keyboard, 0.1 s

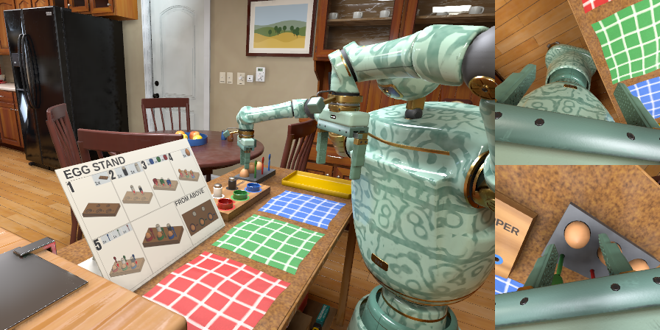R 3 392 1377, -1 100 0, -28 0 96, 58. L 203 189 681, 0 100 0, -37 0 93, 110. Base. Camera 1252, 1 28 96, 100 -4 0

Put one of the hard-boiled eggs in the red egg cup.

-
